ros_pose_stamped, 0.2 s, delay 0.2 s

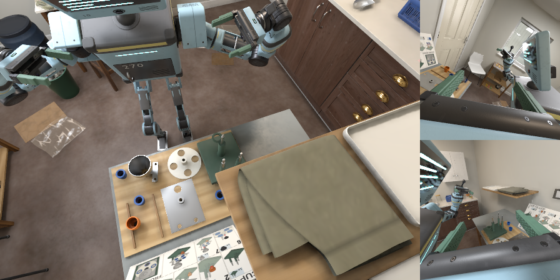R 399 -173 484, 29 96 -7, 95 -27 15, 110. L 340 325 474, 31 -95 -7, -90 -31 31, 110. Base. Camera 914 185 900, -46 7 -89, 16 99 0
right_pose: {position: {x: 0.3986, y: -0.1733, z: 0.4845}, orientation: {x: -0.551, y: -0.480, z: -0.577, w: 0.365}}
right_gripper: {position: 0.1100}
left_pose: {position: {x: 0.3398, y: 0.3248, z: 0.4739}, orientation: {x: 0.652, y: -0.331, z: 0.481, w: 0.483}}
left_gripper: {position: 0.1100}
base: {forward: 0.0000, left: 0.0000, turn_left: 0.000}

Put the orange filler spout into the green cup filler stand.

right_pose: {position: {x: 0.3991, y: -0.1729, z: 0.4846}, orientation: {x: -0.552, y: -0.479, z: -0.576, w: 0.365}}
left_pose: {position: {x: 0.3403, y: 0.3252, z: 0.4739}, orientation: {x: 0.652, y: -0.330, z: 0.481, w: 0.484}}
base: {forward: 0.0113, left: 0.0452, turn_left: 0.000}
